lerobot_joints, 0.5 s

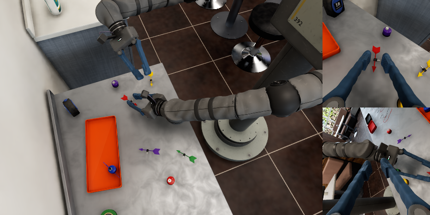R joints 70 26 -46 39 -103 116 -76, 677 -156 229, -9 89 -44, 70 -25 -66, 22. L joints 84 -8 -141 43 -133 -20 79, 729 -170 40, 41 -73 -54, -87 -49 0, 26. Camera 828 273 884, -21 -38 -90, -89 45 1
{"right_j1.pos": 70.2, "right_j2.pos": 25.6, "right_j3.pos": -46.0, "right_j4.pos": 39.3, "right_j5.pos": -102.6, "right_j6.pos": 115.6, "right_j7.pos": -75.8, "right_grip.pos": 18, "left_j1.pos": 84.3, "left_j2.pos": -7.5, "left_j3.pos": -140.8, "left_j4.pos": 42.5, "left_j5.pos": -132.6, "left_j6.pos": -19.9, "left_j7.pos": 78.9, "left_grip.pos": 21}

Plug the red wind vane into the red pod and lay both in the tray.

{"right_j1.pos": 70.2, "right_j2.pos": 25.6, "right_j3.pos": -46.0, "right_j4.pos": 39.1, "right_j5.pos": -102.6, "right_j6.pos": 115.7, "right_j7.pos": -76.0, "right_grip.pos": 18, "left_j1.pos": 80.3, "left_j2.pos": -9.3, "left_j3.pos": -142.5, "left_j4.pos": 36.4, "left_j5.pos": -132.6, "left_j6.pos": -23.4, "left_j7.pos": 80.6, "left_grip.pos": 21}
